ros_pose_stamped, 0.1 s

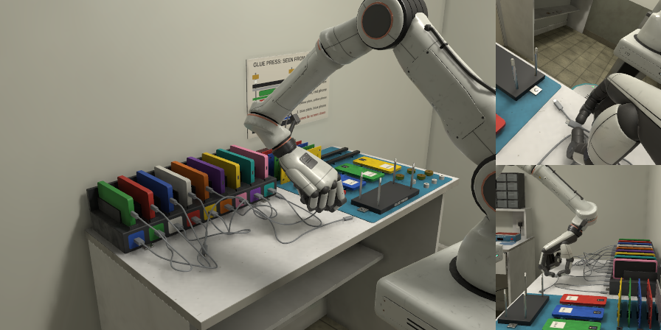R 557 -24 39, 14 -24 -96, -94 -33 -5, 0, tips 24 52 154, 26 80 156, 9 64 89, -15 60 80, -31 59 72. Base. Camera -288 748 572, 79 -51 -34, -55 -84 -2
pose: {position: {x: 0.5571, y: -0.0244, z: 0.0386}, orientation: {x: 0.804, y: -0.578, z: 0.127, w: 0.058}}
gripper: {position: 0.0000}
thumb: {thumb_x: 0.0244, thumb_y: 0.0522, thumb_z: 0.1542}
index: {index_x: 0.0258, index_y: 0.0805, index_z: 0.1564}
middle: {middle_x: 0.0093, middle_y: 0.0637, middle_z: 0.0891}
ring: {ring_x: -0.0145, ring_y: 0.0604, ring_z: 0.0799}
little: {little_x: -0.0310, little_y: 0.0591, little_z: 0.0724}
base: {forward: 0.0000, left: 0.0000, turn_left: 0.000}

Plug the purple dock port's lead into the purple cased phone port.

pose: {position: {x: 0.5611, y: -0.0168, z: 0.0507}, orientation: {x: 0.830, y: -0.535, z: 0.157, w: 0.011}}
thumb: {thumb_x: 0.0251, thumb_y: 0.0576, thumb_z: 0.1520}
index: {index_x: 0.0269, index_y: 0.0745, index_z: 0.1534}
middle: {middle_x: 0.0094, middle_y: 0.0630, middle_z: 0.0898}
ring: {ring_x: -0.0144, ring_y: 0.0604, ring_z: 0.0799}
little: {little_x: -0.0303, little_y: 0.0588, little_z: 0.0729}
base: {forward: 0.0000, left: 0.0001, turn_left: 0.000}
